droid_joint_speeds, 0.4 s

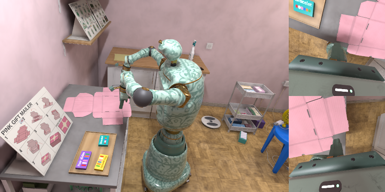R joints 109 78 -102 129 104 -90 74, 433 -333 93, 26 2 -97, 10 -100 0, 0. L joints 124 40 -105 125 125 -96 115, 427 144 155, 15 1 -99, 6 -100 -1, 0. Torso joints 270. Base. Camera 420 1192 877, -11 -85 -51, -99 7 10

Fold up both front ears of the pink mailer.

[-0.03, -0.01, -0.01, -0.01, -0.04, 0.03, 0.00, 1.00, -0.21, -0.58, -0.18, 0.17, -0.69, 0.22, 0.85, 1.00, 0.000, 0.000, 0.000, 0.000]
